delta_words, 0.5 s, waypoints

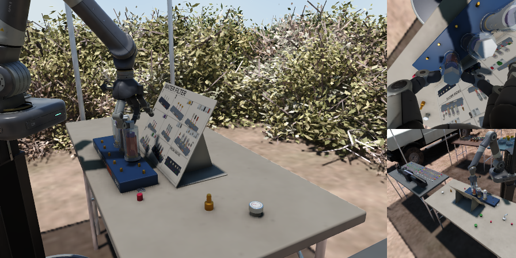R -244 334 1089, 0 100 0, 31 0 95, 41, tips 0 -34 158, 30 124 157, 0 31 160, -30 125 157. Base. Camera 518, -1 31 95, 100 2 0

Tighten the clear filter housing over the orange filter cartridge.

R down 1 tipaway 0 close 16t500507498i500498502m500491497r500498501 B500500500
